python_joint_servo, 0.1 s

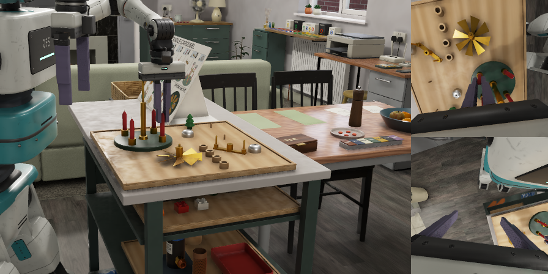R joints -34 134 75 130 -44 88 -102, 259 -160 1124, 0 0 -100, 0 100 0, 128. L joints 124 56 -125 119 -77 76 -10, 395 257 961, 1 1 -100, -92 -40 -1, 12. Torso joints 365. Camera 568 -1217 1357, -3 96 -29, 100 4 3
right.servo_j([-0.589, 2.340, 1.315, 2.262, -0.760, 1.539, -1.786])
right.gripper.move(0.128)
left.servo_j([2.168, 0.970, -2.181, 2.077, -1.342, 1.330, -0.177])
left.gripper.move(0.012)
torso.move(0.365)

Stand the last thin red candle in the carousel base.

right.servo_j([-0.590, 2.341, 1.314, 2.262, -0.762, 1.537, -1.785])
left.servo_j([2.096, 0.983, -2.145, 2.082, -1.394, 1.326, -0.161])
left.gripper.move(0.000)
